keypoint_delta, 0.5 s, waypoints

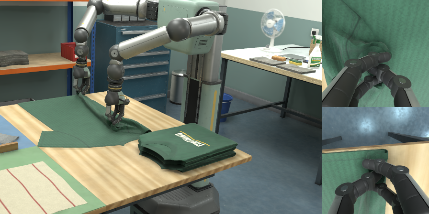R -389 701 2247, 0 100 1, 78 0 63, 0, tips 0 2 140, 23 -11 139, 0 17 149, -23 -9 141. L -161 688 1800, 0 100 0, -77 0 -64, 0, tips 0 -6 141, 23 15 139, 0 -18 150, -23 9 141. Base. Camera 733, 2 32 95, 100 -8 0

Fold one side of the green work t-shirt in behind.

R500504501500500499500500499t500519486i500500499m500473489r500496497 L500510499495499498502499503t500482486i500500500m500531487r500504498 B500500500
